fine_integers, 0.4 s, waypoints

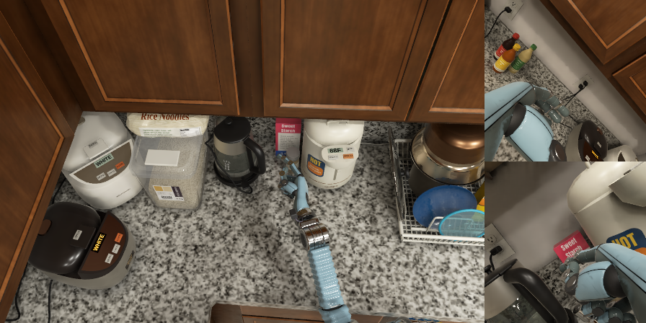R 379 -697 156, 91 -29 -29, -29 -96 3, 0, tips 34 119 85, 32 166 127, 6 63 69, -10 58 63, -22 58 57. L 537 12 453, 13 -99 -11, -92 -16 35, 108, tips 16 -23 126, 25 -155 127, 7 -155 127, -11 -156 122, -28 -156 103. Camera 333 63 1377, 10 -55 -83, -99 -9 -6
37859,-69716,15620,23503,-3239,17387,0,3432,11919,8532,3199,16647,12719,605,6257,6905,-963,5821,6280,-2154,5774,5683,53651,1214,45288,15274,-9184,9932,10800,1609,-2284,12634,2491,-15525,12730,653,-15509,12731,-1135,-15583,12245,-2796,-15572,10312

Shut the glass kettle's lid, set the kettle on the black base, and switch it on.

38767,-65980,13375,26893,-2635,14805,0,3427,11913,8530,3152,16663,12749,601,6258,6893,-1002,5833,6279,-2091,5771,5652,53683,1242,45274,15279,-9177,9940,10800,1608,-2284,12634,2492,-15525,12730,655,-15508,12731,-1135,-15583,12245,-2797,-15571,10313
